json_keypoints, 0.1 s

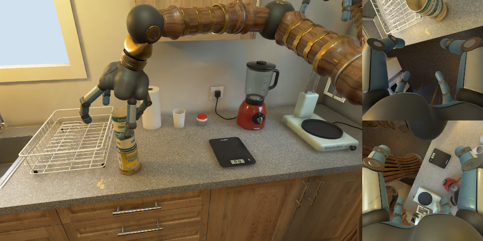R 343 -208 627, 3 38 -92, 40 -85 -34, 195, tips 0 -110 179, 109 0 179, 0 109 179, -109 0 179. L 711 361 349, 43 13 -89, -26 -93 -26, 124, tips 0 72 179, 72 0 179, 0 -72 179, -72 0 179. Camera 230 686 639, 51 -71 -48, -81 -59 0
{"right": {"points": [339.2, -253.6, 737.8, 299.7, -116.1, 663.5, 385.7, -299.6, 590.4], "thumb": [0.0, -109.6, 178.9], "index": [109.4, 0.0, 179.0], "middle": [0.0, 109.4, 179.0], "ring": [-109.5, 0.0, 179.0]}, "left": {"points": [659.3, 345.3, 456.4, 692.6, 294.1, 330.5, 730.4, 428.0, 368.5], "thumb": [0.0, 72.1, 178.6], "index": [71.7, 0.2, 178.6], "middle": [-0.3, -71.7, 178.7], "ring": [-72.2, 0.4, 178.7]}}

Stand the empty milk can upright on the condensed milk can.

{"done": true}
